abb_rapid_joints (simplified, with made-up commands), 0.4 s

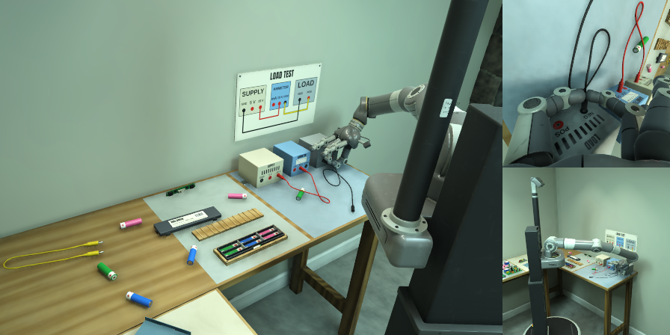R joints 15 87 41 38 -42 102 -155, 703 116 32, -37 52 -77, -45 63 64, 0, tips 0 -14 158, 30 117 163, 0 9 160, -30 115 165. Torso joints 835. Base. Camera -712 508 753, 88 -5 -47, -2 -100 6
MoveAbsJ [14.8,87.2,40.7,38.3,-41.9,101.6,-155.4], v10, fine, tool0;
g_MoveTo 0.0;
Set_thumb [0.0,-13.7,158.3];
Set_index [30.3,117.2,163.2];
Set_middle [0.0,8.8,160.1];
Set_ring [-30.3,115.2,165.0];
Set_torso [835.0];
Set_base [0.0,0.0,0.0];

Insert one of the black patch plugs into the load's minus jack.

MoveAbsJ [11.9,89.2,40.2,32.2,-42.7,105.3,-157.1], v80, fine, tool0;
Set_thumb [0.0,-11.3,157.1];
Set_index [30.3,110.9,168.2];
Set_middle [0.0,5.5,158.4];
Set_ring [-30.3,111.5,167.0];
